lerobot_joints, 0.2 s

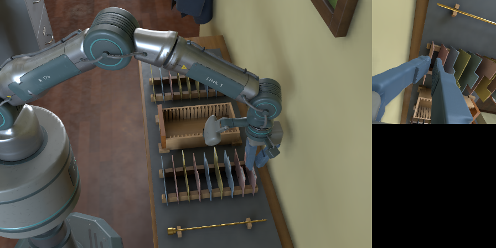R joints 23 50 66 1 64 -104, 670 -265 131, 0 1 -100, -99 15 1, 9. Torso joints 221. Base. Camera 305 -898 1041, 18 66 -73, 97 -26 1
{"j1.pos": 22.6, "j2.pos": 50.3, "j3.pos": 66.4, "j4.pos": 0.5, "j5.pos": 63.5, "j6.pos": -104.1, "grip.pos": 10, "t1.pos": 221.1, "forward.pos": 0.0, "left.pos": 0.0, "turn_left.pos": 0.0}

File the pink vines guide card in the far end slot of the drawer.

{"j1.pos": 23.3, "j2.pos": 51.5, "j3.pos": 64.7, "j4.pos": 0.1, "j5.pos": 63.6, "j6.pos": -106.0, "grip.pos": 10, "t1.pos": 221.2, "forward.pos": 0.0, "left.pos": 0.0, "turn_left.pos": 0.0}
